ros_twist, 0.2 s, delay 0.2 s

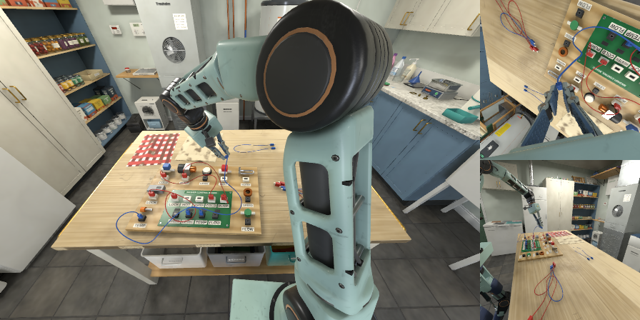R 482 236 264, 30 -30 -91, -62 66 -43, 13. Base. Camera 3 140 674, 73 5 -68, 6 -100 0

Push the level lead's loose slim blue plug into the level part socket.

twist: {linear: {x: 0.016, y: 0.094, z: 0.044}, angular: {x: -0.22, y: 0.05, z: 0.95}}
gripper: {position: 0.000}
cmd_vel: {linear: {x: 0.000, y: 0.000}, angular: {z: 0.00}}
